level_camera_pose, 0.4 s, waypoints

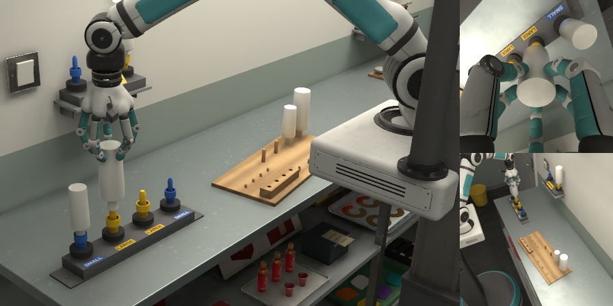R -229 616 1311, 0 100 0, -77 0 64, 43, tips 0 -29 146, 28 -9 147, 18 24 146, -17 24 146, -29 -9 146. Base. Camera 865, 2 42 91, 100 -4 0
R443654578500600500423500564043t500500500i500500500m500500500r500500500l500500500 B500500500

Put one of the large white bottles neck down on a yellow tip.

R443657578500600500423500564028t500515493i479510490m488481489r514480489l522507489
